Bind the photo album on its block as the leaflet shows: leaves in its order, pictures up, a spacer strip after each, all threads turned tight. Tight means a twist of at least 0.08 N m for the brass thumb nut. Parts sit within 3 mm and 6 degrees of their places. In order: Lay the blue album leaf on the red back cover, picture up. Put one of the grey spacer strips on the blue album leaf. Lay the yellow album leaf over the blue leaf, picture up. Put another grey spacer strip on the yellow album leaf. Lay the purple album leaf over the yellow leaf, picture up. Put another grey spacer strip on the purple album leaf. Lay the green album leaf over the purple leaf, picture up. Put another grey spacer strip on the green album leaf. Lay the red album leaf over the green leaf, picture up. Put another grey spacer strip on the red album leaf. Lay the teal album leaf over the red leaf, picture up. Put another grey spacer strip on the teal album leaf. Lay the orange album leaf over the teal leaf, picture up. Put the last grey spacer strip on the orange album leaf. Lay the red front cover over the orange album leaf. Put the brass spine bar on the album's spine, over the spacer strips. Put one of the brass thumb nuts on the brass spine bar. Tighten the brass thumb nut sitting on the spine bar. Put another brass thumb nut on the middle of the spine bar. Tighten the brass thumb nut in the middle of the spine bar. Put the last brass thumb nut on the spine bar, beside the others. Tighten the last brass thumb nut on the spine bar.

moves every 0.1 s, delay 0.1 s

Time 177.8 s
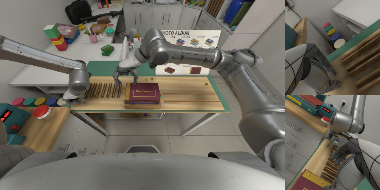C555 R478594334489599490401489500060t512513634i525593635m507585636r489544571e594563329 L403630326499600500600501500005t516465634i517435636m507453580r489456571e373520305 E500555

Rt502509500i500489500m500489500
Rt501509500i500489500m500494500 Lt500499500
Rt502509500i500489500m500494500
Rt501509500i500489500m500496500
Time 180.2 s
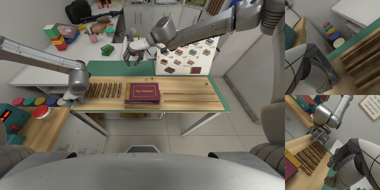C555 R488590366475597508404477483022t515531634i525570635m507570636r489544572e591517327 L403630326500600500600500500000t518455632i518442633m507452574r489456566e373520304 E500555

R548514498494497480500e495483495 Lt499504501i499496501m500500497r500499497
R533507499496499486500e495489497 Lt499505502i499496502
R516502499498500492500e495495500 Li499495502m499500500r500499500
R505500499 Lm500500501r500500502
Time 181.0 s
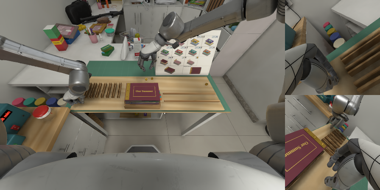C555 R506595365500600500402500480022t515531634i525570635m507570636r489544572e591509324 L403630326500600500600500500000t518455632i518442633m507452574r489456565e373521305 E500555

R500501507 Lt499508502
R500505514 Lm500501503r500500502
R499511522
R499524525499500500500 Lt499505502i499495502m500500501
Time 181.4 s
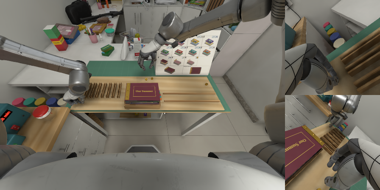C555 R506597369500600500402500480022t515531634i525570635m507570636r489544572e589510325 L403630326500600500600500500000t518456632i518441633m507453577r489456568e373521305 E500555

R500539524 Lt499503501i499497501m500500498r500500499
R500546516 Lt499502501i499498501m500500497r500500497
R500544507 Lt499502501m500500497
R500535501 Lt499503501m500500497r500499497
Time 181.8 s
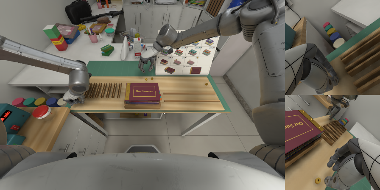C555 R506612378500600499402500480022t515531634i525570635m507570636r489544572e584523331 L403630326500600500600500500000t518456632i518441633m507453575r489456566e373521304 E500555

R500526499 Lt499503501i500497501
R500517499 Lt499504502i499496502
R500510498 Lt499505502i499495502m500500501r500500501
R500504499
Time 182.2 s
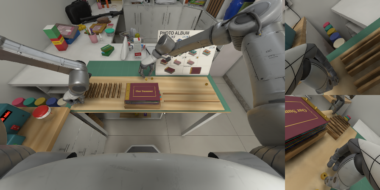C555 R506623378500600499402500480022t515531634i525570635m507570636r489544572e583531333 L403630326500600500600500500000t518456632i518441633m507453573r489455564e373521304 E500555

Lt499506502i499494502m500500502r500501502
Lt499507502m500500502r500501502
Lm500500502r500501502
Li499493502m500500502r500500502
Lm500500502r500500502
hold
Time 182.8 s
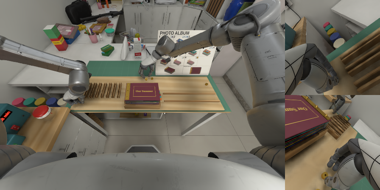C555 R506623378500600499402500480022t515531634i525570635m507570636r489544572e583532333 L403630326500600500600500500000t518456632i518441633m507453577r489456568e373520304 E500555

R501502499
R501506499 Lm499500501r500500501
R501510499
R501512499
R501511499 Lm500500501
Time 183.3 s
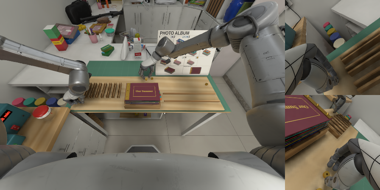C555 R506626378500600499402500480022t515531634i525570635m507570636r489544572e583534333 L403630326500600500600500500000t518456632i518441633m507453578r489456569e373521305 E500555

R500509499
R500505499 Lt499508502
hold
hold
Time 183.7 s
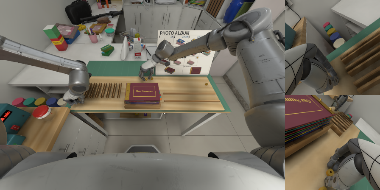C555 R507630377500600499402500480022t515531634i525570635m507570636r489544572e583537334 L403630326500600500600500500000t518456632i518441633m507453579r489456569e373520304 E500555

Rt500501500m500499500
Rt501505500i500496500m500496500
R500499500501499500500t501506500i500495500m500495500
Ri500495500m500494500
Rt501505500i500495500m500494500
Rt500503500i500495500m500494500
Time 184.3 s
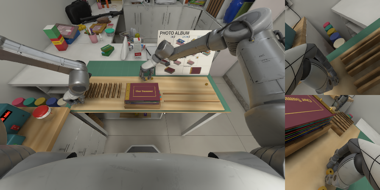C555 R507629378500600500402500479013t516536635i526566635m507565636r489544572e583537334 L403630326500600500600500500000t518456632i518441633m507453579r489456569e373521305 E500555

Rt500502499i500499499m500499499
R500500499t501506498i499498499m500498498r500500499
Rt501512496i499497498m500497497r500500497
Rt501513496i499495498m500495497
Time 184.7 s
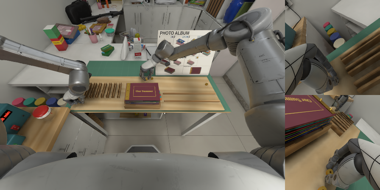C555 R507629378500600500402500479011t516537635i526564635m507563636r489544571e583537334 L403630326500600500600500500000t518456632i518441633m507453579r489456569e373521305 E500555

Rt501511496r500500497
Rt501510497i499494498m500494498r500500497
R500495500t501510497r500500497
R500489500t501510497r500500497
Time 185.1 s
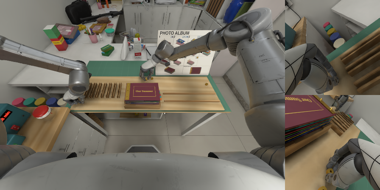C555 R507630378500600500402500479009t517539634i526564635m507563635r489544568e583537334 L403630326500600500600500500000t518456632i518441633m507453579r489456569e373520305 E500555

R500480499t501510497r500501497
R500472499t501511497r500501497
R500462499t501511497r500501497
R498456498t501511497r500501497
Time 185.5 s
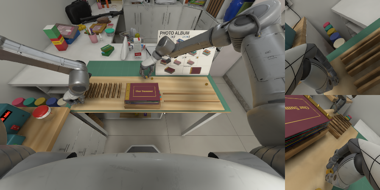C555 R507622378500600501402500479009t517538634i526564635m507563635r489544564e584531333 L403630326500600500600500500000t518457632i518441633m507453579r489456569e373520304 E500555

R493451492t501511497e496465493
R485453483499499499500t501511497r500501498e493464492
R474466471499497499500t501511497r500501499e489472494
R465483462499496500500t501511497e485482498
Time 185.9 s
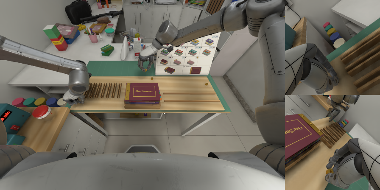C555 R504603374500600500402500479009t517538634i526564635m507563635r489546561e584517329 L403630326500600500600500500000t518457632i518441633m507453579r489456569e373520304 E500555

R460495457500496500500t501511497e482487500
R460498457500496500500t501511497 Lt499506502
R465500461500496500500t501511497
R471502467499497501500t501511497 Lm500500499
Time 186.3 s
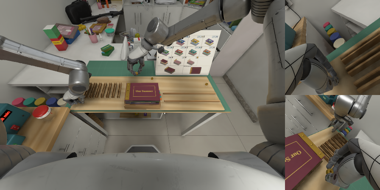C555 R488599358501600500404501474009t517539634i526564635m507563635r489546560e577510329 L403630326500600500600500500000t518457632i518441633m507453579r489456569e373520305 E500555

R478507475499498501500t501511496
R485510482t501511496
R492510490500499500500t501511496
R497508495t501511497 Lt499507502
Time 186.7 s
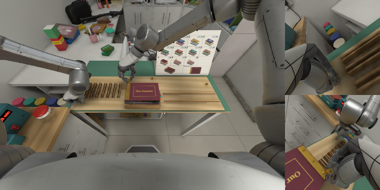C555 R479602347501600500404501471009t517539634i526564635m507563635r489546560e571509330 L403630326500600500600500500000t518457632i518441633m507453578r489456569e373520305 E500555

R499505499t501511497
R500502499500500501500t501511497
Rt501511497 Lm500500501
Rt501511497
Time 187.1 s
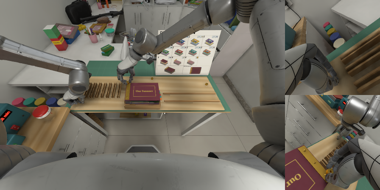C555 R478604346501600500405501470009t517539634i526564635m507563635r489546560e570511330 L403630326500600500600500500000t518457632i518441633m507453578r489456569e373520305 E500555

Rt501511497
Rt501511496
Rt501511496 Lm500500499
Rt501511496
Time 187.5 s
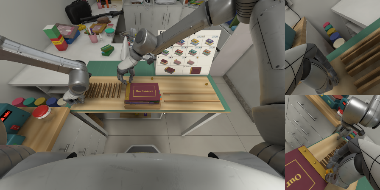C555 R478604346500600500405500470009t517539634i526564635m507563635r489546560e570511330 L403630326500600500600500500000t518457632i518441633m507453579r489456569e373520305 E500555

Rt501511497
Rt501511497
R502500500501500501500t501511497
R503501500501500502500t501511497i499495499
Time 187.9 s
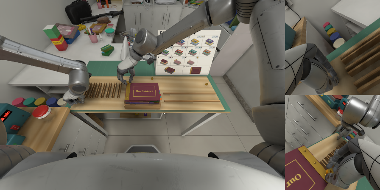C555 R478604346500600500405500470009t517539634i526564635m507563635r489546560e570511330 L403630326500600500600500500000t518457632i518441633m507453578r489456569e373520305 E500555

Rt501511497 L500504499
R501501499500500501500t501511497 Lt499506502
R500501499t501511496
R500502500t501511496
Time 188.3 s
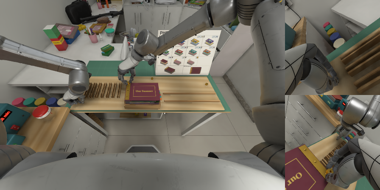C555 R478605346498600501405498470009t517539634i526564636m507563635r489546560e572512330 L403630326500600500600500500000t517457632i518441633m507453578r489456569e373520304 E500555

R500503500t501511496
R500504499t501510497i499494498
R500504499t501510497
R501503499t501510497
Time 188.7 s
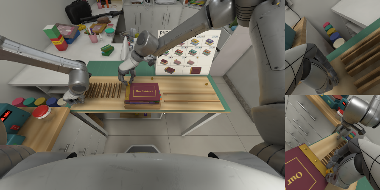C555 R478606347498600501405498470009t517539634i526564636m507563635r489546560e572513331 L403630326500600500600500500000t518457632i518441633m507453578r489456569e373520304 E500555

R501502500t501511497 Lt499507502
Rt501511497m499495498
Rt501510497 Lm500500501
Rt501510496
Rt501510496
Rt501510497m500496498
R500500500500501500500t501512497i498493498m500495498
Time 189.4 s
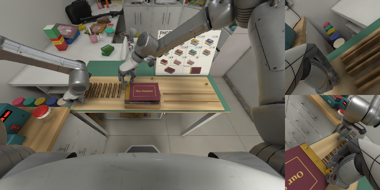C555 R478607347498600500405498470008t517539634i526564635m506562635r489546560e572514331 L403630326500600500600500500000t517457632i518441633m507453579r489456569e373520305 E500555

R500500499500507499500t501515495i498492497m500494497
R500500499500516498500t501516494i498491497
R499500499500528498500t501516494m500493497
R500500499500537499500t501516494
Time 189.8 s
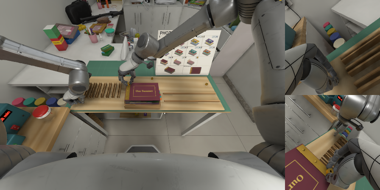C555 R478607346500600500401500485007t517539634i526564635m506562635r489546560e571511330 L403630326500600500600500500000t518457632i518441633m507453579r489456569e373520305 E500555

R499500499500543500500t501516494i498492497
R499500499500545500500t501516494
R499499499501547500500t501517494m500495497
R499499499501547500500t501517494m500495498
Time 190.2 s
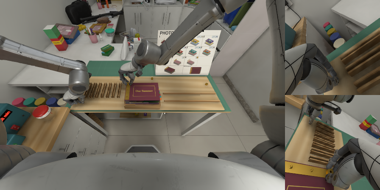C555 R478607346500600499410500544008t517538634i526563635m507561635r489546560e564497325 L403630326500600500600500500000t518457632i518441633m507453579r489456569e373520305 E500555

R499499499501548500500t501517494e454479485
R499499500501548499500t501517494e462492491
R499500500501547499500t501517494i498494498e469504499
R499500499501545499500t501518494e472509502 Lt499506502
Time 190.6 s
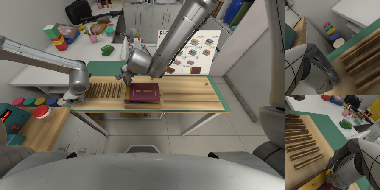C555 R478607346499600499458500591008t516538634i526562635m507561635r489546560e548488319 L403630327500600500600500500000t517457632i518441633m507453579r489456569e373520305 E500555

R500500499501531499500t501518494
R500500499t501518494 Lm500500499
Rt501517494
R500500499500500499500t501517494
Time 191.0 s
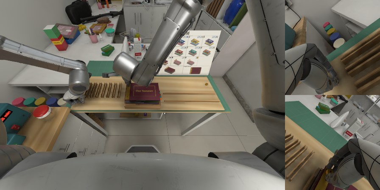C555 R478607346500600500492500600008t517538634i525563635m507561635r489546560e540490319 L403630327500600500600500500000t517457632i518441633m507453579r489456569e374520305 E500555

Rt501517494i499492497
Rt501517494
Rt500514496i499494498m500496498
R500501500500499500500t500505498i499498499m500498499 Lm500500501
R500501500500498500500t500499500i499501500m500501500
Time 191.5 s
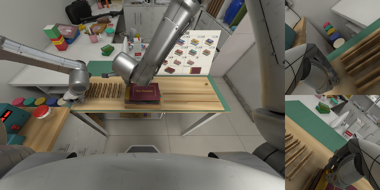C555 R478607346500600500492500600008t517538634i526563635m507562635r489546560e539490319 L403630327500600500600500500000t517457632i518441633m507453578r489456569e373520305 E500555

R500501500500495500500
R500501500500491500500i500501500m500501500
R501501500500480501500t500499500i500501500m500502500
R501501499500467501500t500498500i500503500m500503500
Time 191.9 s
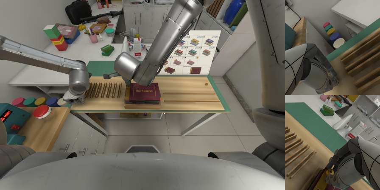C555 R478607346501600500482500598011t516536634i525565635m507563635r489546560e541491320 L403630327500600500600500500000t517457632i518441633m507453579r489456569e373520305 E500555

R501500500499454501500t500497499i500504500m500505500e551516513 Lt499506502
R501500500499445500500i500503500m500504500
R501499500500441500500t500499500i500501500
R502499500500441501500r500499503
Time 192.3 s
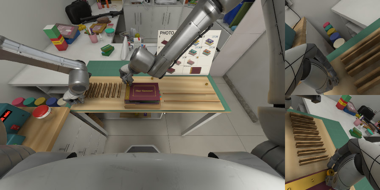C555 R478608346501600500425501566018t516533633i525568635m507568635r489546560e558496324 L403630326500600500600500500000t517457632i518440633m507453579r489456569e373520305 E500555

R502499501499441501500r500499506
R502500501498441501500r500499507e504521510
R501499500498441501500t500499500r500499506
R501500500499441500500i500501500r500499505
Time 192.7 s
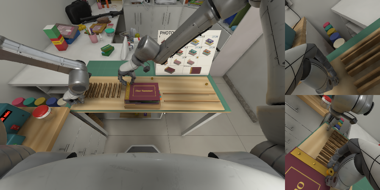C555 R478608346501600501401501489019t516533634i525568635m507568635r489545566e567502327 L403630326500600500600500500000t517457632i518440633m507453579r489456569e373520305 E500555

R500499501499442500500r500499504
R499499500499442499500
R499499500499441499500
R498499499499441499500
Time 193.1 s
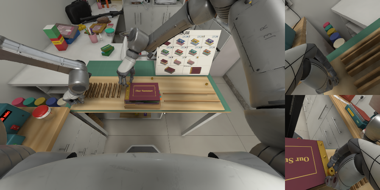C555 R478607347499600501441501419020t516532634i525569635m507568635r489544571e556511331 L403630326500600500600500500000t517457632i518440633m507453579r489456569e373520304 E500555

R499500499499441499500
R499500499500444498500
R499499499500462498500e467515497
R499498499500484498500
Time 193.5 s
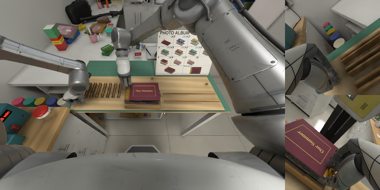C555 R478608347499600500517501401020t516532634i525569635m507568635r489544571e537519332 L403630326500600500600500500000t517457632i518440633m507453579r489456569e373520304 E500555

hold
hold
R500500498t500501500
R500500498500502500500t501504500i500497500m500496500
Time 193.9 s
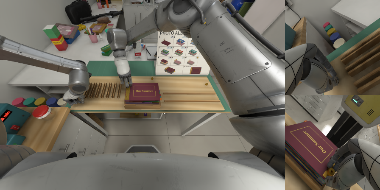C555 R478608347500600500523500403020t516532634i525569635m507568635r489544571e533521331 L403630326500600500600500500000t517457632i518440633m507453579r489456569e373520304 E500555

R500500499500505500500
R501500500500509500500t501504500i500497500
R501500499500521500500t500503500i500496500m500496500
R501499499500535501500t500503500m500501500
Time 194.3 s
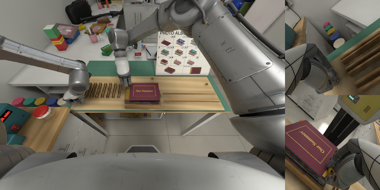C555 R478608347501600500513500401013t516536634i525566635m507565635r489544571e535521332 L403630326500600500600500500000t517457632i518440633m507453579r489456569e373520305 E500555

R502499499500549501500t500499500i500501500m500501500
R502499499500558501500t500506498i500499499m500498499r500500499
R501499499500562501500t501512496i499496498m500494498r500500497e553481497
R501499499500563501500t502517494i499493498m500492497
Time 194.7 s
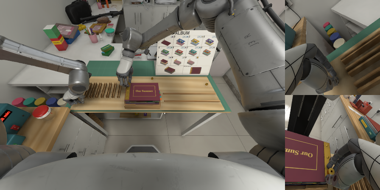C555 R478608346501600500445501416012t516537634i525565635m507564635r489544571e551518333 L403630326500600500600500500000t517457632i518440633m507453579r489456569e373520304 E500555

R501498498500563501500t501516495r500500497
R501498498501563502500t501515495i499494498r500500497
R500498498501563502500t501515495i499494498r500500497
R500498498501563501500t501515495r500500497
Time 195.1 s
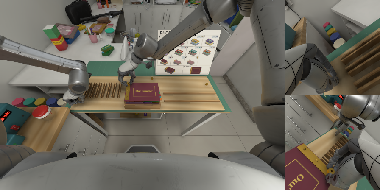C555 R478608346501600500401501490009t517538634i525564635m507562634r489544567e566507329 L403630326500600500600500500000t517457632i518440633m507453579r489456569e373520304 E500555

R499498498501563500500t501515495r500501497
R499498498501562500500t501515495r500501497
R499498498501563500500t501515495r500501497
R499498499502563500500t501516495e443484487
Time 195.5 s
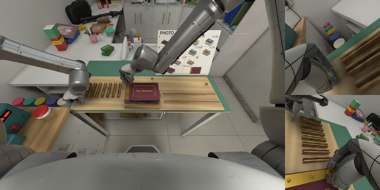C555 R478608346500600498429501571008t517538634i526563634m507562634r489545563e560495324 L403630326500600500600500500000t517457632i518440633m507453579r489456569e373520305 E500555

R498498499502563499500t501515495r500501498e445495491
R499498499501558498500t501516495
R500498498501538498500t501516495r500501499
Rt501517494i499494498m499494498
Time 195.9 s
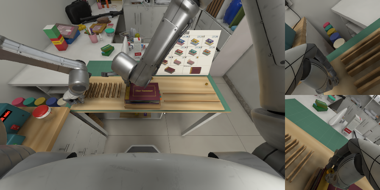C555 R478608346499600499505501600008t517538634i526563634m507562634r489546561e540492320 L403630326500600500600500500000t517457632i518440633m507453579r489456569e373520305 E500555

R500498499501503499500t501516495
Rt501515495
Rt501515495i498492498
Rt501515495
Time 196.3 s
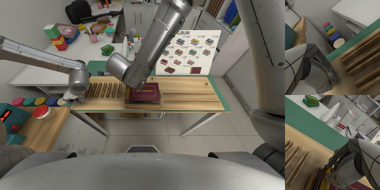C555 R478608346500600500512500599008t517539634i526564635m506562635r489546560e535491318 L403630326500600500600500500000t517457632i518440633m507453579r489456569e373520305 E500555

R500499500t501515495
R500499501t501515495
R500498501t501515494
Rt501516494
Rt501516494i499493497
Rt501516494
Rt501516494
Rt500508498i499497499m500497499
R500498500500498500500t500500501i500500501m500500501
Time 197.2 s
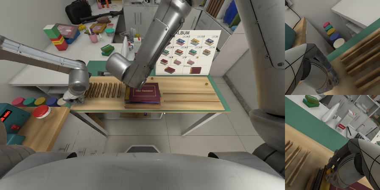C555 R478608346500600500511500599008t517538634i526563635m506562635r489546560e535491318 L403630327500600500600500500000t517457632i518440633m507453579r489456569e373520305 E500555

R500498500500496500500t500499500i500501500m500501500
R500499500500494500500i500501500
R500499500500485500500t500500499m500501499
R500499500500472500500t500500499i500502500m500502499
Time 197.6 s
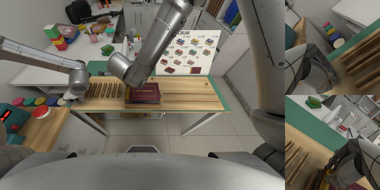C555 R478607346500600500506500600012t516536635i526564635m506563635r489546560e536491319 L403630327500600500600500500000t517457632i518440633m507453579r489456569e373520305 E500555

R501499500500458501500t500498499i500503500m500504499e547510514
R502500500500446501500t500498499m500504500
R503500500499440501500m500502500
R503500500499438501500t500499500e551519509
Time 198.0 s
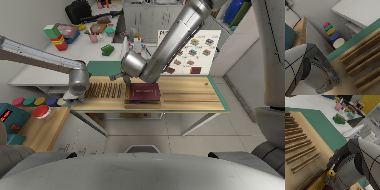C555 R477607346501600500453500588017t516533634i526567635m506567634r489546560e553494323 L403630327500600500600500500000t517457633i518440633m507453579r489456569e373520305 E500555

R502500500499437501500i500501500m500501500r500499504
R502500500499437501500r500498505
R502499501499437501500m501501501r500499506
R501499501499437501500t500500501r500499505
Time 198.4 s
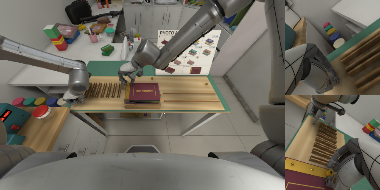C555 R478607346501600501402501520019t516532634i526568635m506568635r489545563e566501326 L403630327500600500600500500000t517457632i518440634m507453579r489456569e373520305 E500555

R500500500498437500500r500499505
R500500500498438499500r500499504
R500499500499438499500
R500500500499438499500
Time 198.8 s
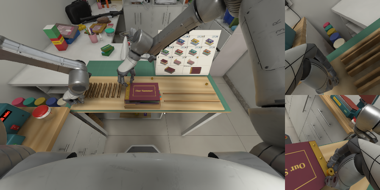C555 R478607347500600501423501436020t515532634i526568635m507568635r489544570e558509331 L403630326500600500600500500000t517457632i518440634m507453579r489456569e373520304 E500555

R499500500499437499500r500500501
R498499499499437499500
R498499498499451498500e461525499
R499499498500474498500
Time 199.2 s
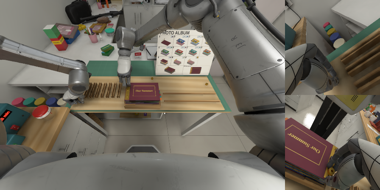C555 R478607347498600500501500400020t516532635i526568635m507568636r489544571e538518332 L403630326500600500600500500000t517457633i518440633m507453579r489456569e373520304 E500555

hold
hold
hold
hold
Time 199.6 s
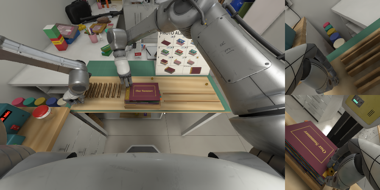C555 R478607347500600500524500403020t516532635i526568635m507568636r489544571e534522332 L403630326500600500600500500000t517457633i518440634m507453579r489456569e373520304 E500555

hold
R500500499
hold
R501500498
hold
R501499499
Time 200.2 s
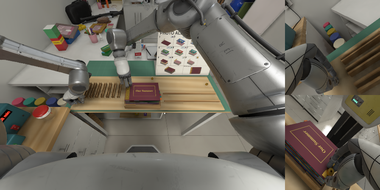C555 R478608346500600500523500403020t516532635i526568635m507568636r489544571e534522332 L403630326500600500600500500000t517457633i518440634m507453579r489456569e373520304 E500555

Rt500503500m500498500
R500499500500501500500t501506500i500496501m500495500
R500499500500503500500m500495500
R501500499500505500500t501506500i500495500m500494500
R501500499500509500500t500501499i500496499m500499499
